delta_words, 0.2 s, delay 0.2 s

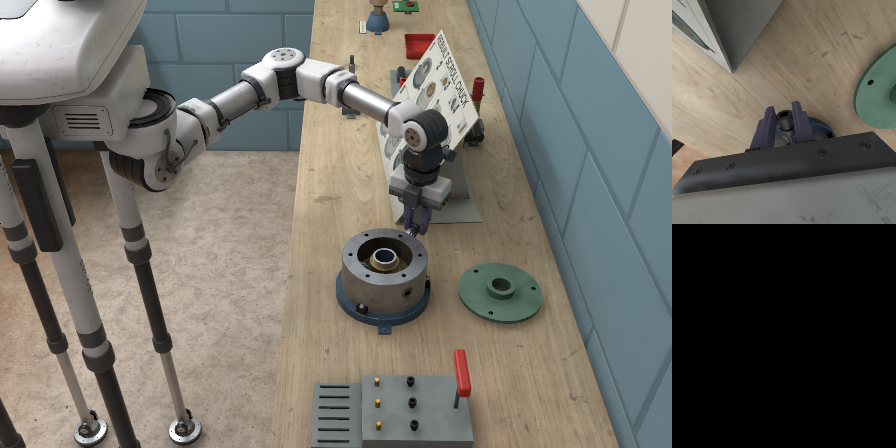R 163 888 1093, 0 100 1, 86 0 -51, 23. Base. Camera 957, 0 63 78, 100 0 0

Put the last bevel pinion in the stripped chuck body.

R left 3 near 5 tipaway 0 close 13
